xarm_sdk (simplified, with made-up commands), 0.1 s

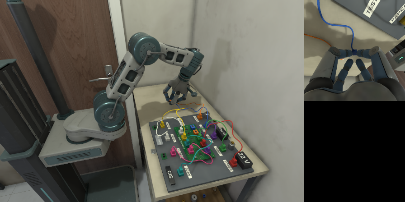R 531 108 67, -29 25 -93, -89 28 35, 21, tips 0 -21 157, 22 0 157, 0 19 156, -18 0 156. Base. Camera 295 -598 562, 14 82 -56, 98 -20 -5
arm.set_servo_cartesian([531.3, 108.1, 66.8, 159.3, 8.1, -110.4])
arm.set_gripper_position(110)
arm.move_thumb(0.0, -21.2, 157.4)
arm.move_index(21.8, 0.0, 156.7)
arm.move_middle(0.0, 18.5, 155.9)
arm.move_ring(-17.9, 0.0, 155.7)
base.move(0.0, 0.0, 0.0)

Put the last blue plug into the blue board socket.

arm.set_servo_cartesian([535.5, 101.4, 81.4, 166.1, 2.3, -124.1])
arm.set_gripper_position(101)
arm.move_thumb(0.0, -19.4, 156.7)
arm.move_index(18.9, 0.0, 155.6)
arm.move_middle(0.0, 18.2, 155.7)
arm.move_ring(-17.5, 0.0, 155.8)
